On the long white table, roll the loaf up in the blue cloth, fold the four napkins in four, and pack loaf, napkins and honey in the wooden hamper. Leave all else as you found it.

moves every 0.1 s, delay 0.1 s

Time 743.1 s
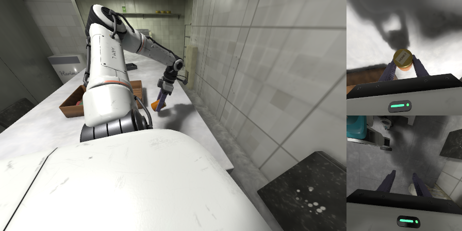C539 R585586187500600500595500532061e568533115 L478602395463593494517500402053e455507351 E572538

L500497502502497489500
L500497502503497489500
L500496502503497489500
L501496501502497489500
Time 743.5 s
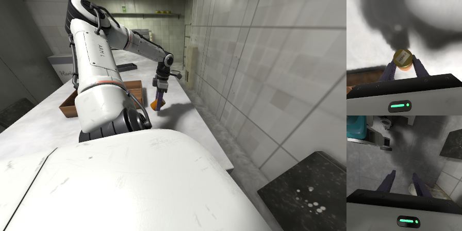C539 R585586187500600500595500532061e568533115 L478601396480598497522501402053e447505346 E572538

L501496502503497489500e485496488
L500497502503497489500e485497487
L500496502503497489500
L500496502503497489500
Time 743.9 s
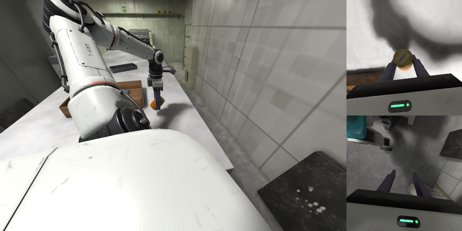C539 R585586187500600500595500532061e568533115 L478600397497600500527501404053e440503340 E572538

L500496502502497489500
L501496502502497489500
L500496503503497489500
L500496503504497489500
